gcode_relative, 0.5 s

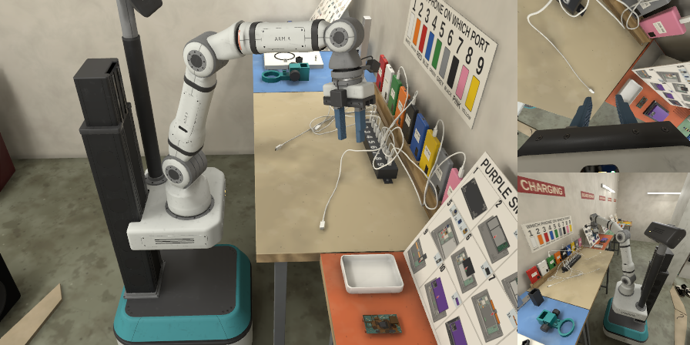R 506 -288 228, 11 -28 -95, 65 -71 28, 42. Base. Camera 280 -1175 772, 1 81 -59, 100 -2 -1

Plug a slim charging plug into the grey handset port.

G91 G1 X-39.5 Y-36.5 Z-75.2 A-13.1 B23.0 C13.6 S41.6
